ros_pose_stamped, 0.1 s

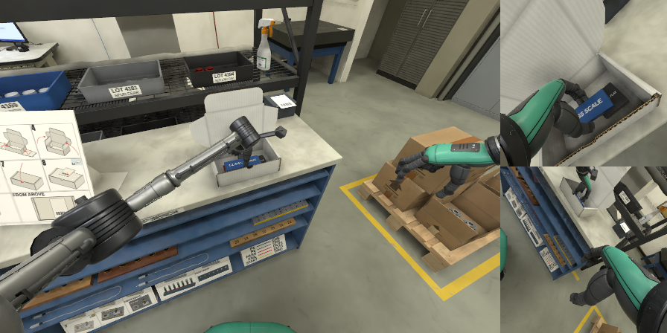R 417 -424 325, 0 -1 -100, 64 77 0, 70, tips 15 4 124, 24 89 126, 6 89 125, -10 40 66, -21 39 60. L 601 23 230, 1 1 -100, -97 -23 -1, 42, tips 14 -15 124, 24 -72 125, 6 -71 125, -10 -43 56, -22 -42 51. Base. Head 0 42. Camera 107 0 699, 71 0 -71, 0 -100 0
right_pose: {position: {x: 0.4170, y: -0.4243, z: 0.3251}, orientation: {x: 0.342, y: 0.940, z: -0.004, w: 0.003}}
right_gripper: {position: 0.0703}
right_thumb: {thumb_x: 0.0150, thumb_y: 0.0040, thumb_z: 0.1244}
right_index: {index_x: 0.0239, index_y: 0.0894, index_z: 0.1256}
right_middle: {middle_x: 0.0060, middle_y: 0.0892, middle_z: 0.1254}
right_ring: {ring_x: -0.0100, ring_y: 0.0400, ring_z: 0.0657}
right_little: {little_x: -0.0213, little_y: 0.0391, little_z: 0.0600}
left_pose: {position: {x: 0.6014, y: 0.0232, z: 0.2301}, orientation: {x: -0.784, y: 0.621, z: 0.001, w: 0.005}}
left_gripper: {position: 0.0422}
left_thumb: {thumb_x: 0.0141, thumb_y: -0.0146, thumb_z: 0.1243}
left_index: {index_x: 0.0240, index_y: -0.0722, index_z: 0.1253}
left_middle: {middle_x: 0.0062, middle_y: -0.0713, middle_z: 0.1250}
left_ring: {ring_x: -0.0105, ring_y: -0.0426, ring_z: 0.0557}
left_little: {little_x: -0.0219, little_y: -0.0417, little_z: 0.0507}
base: {forward: 0.0000, left: 0.0000, turn_left: 0.000}
head: {pan: 0.001, tilt: 0.733}

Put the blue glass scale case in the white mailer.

right_pose: {position: {x: 0.4172, y: -0.4243, z: 0.3251}, orientation: {x: 0.342, y: 0.940, z: -0.004, w: 0.003}}
right_gripper: {position: 0.0706}
right_thumb: {thumb_x: 0.0151, thumb_y: 0.0041, thumb_z: 0.1244}
right_index: {index_x: 0.0239, index_y: 0.0896, index_z: 0.1256}
right_middle: {middle_x: 0.0060, middle_y: 0.0888, middle_z: 0.1254}
right_ring: {ring_x: -0.0100, ring_y: 0.0401, ring_z: 0.0659}
right_little: {little_x: -0.0217, little_y: 0.0397, little_z: 0.0594}
left_pose: {position: {x: 0.6009, y: 0.0232, z: 0.2282}, orientation: {x: -0.783, y: 0.621, z: 0.002, w: 0.005}}
left_gripper: {position: 0.0446}
left_thumb: {thumb_x: 0.0142, thumb_y: -0.0138, thumb_z: 0.1243}
left_index: {index_x: 0.0239, index_y: -0.0734, index_z: 0.1252}
left_middle: {middle_x: 0.0062, middle_y: -0.0738, middle_z: 0.1250}
left_ring: {ring_x: -0.0103, ring_y: -0.0427, ring_z: 0.0555}
left_little: {little_x: -0.0214, little_y: -0.0414, little_z: 0.0511}
base: {forward: 0.0001, left: 0.0001, turn_left: 0.000}
head: {pan: 0.004, tilt: 0.733}
